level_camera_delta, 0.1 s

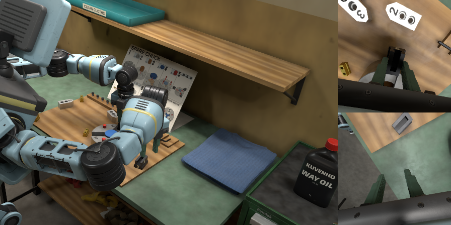R 14 732 988, 0 100 -1, 80 0 60, 41. L -101 810 1292, 0 100 -1, 92 0 -39, 29. Base. Camera 893, 6 50 86, 99 -11 0

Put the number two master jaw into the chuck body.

R500500500 L499499497500500500472 B500500500
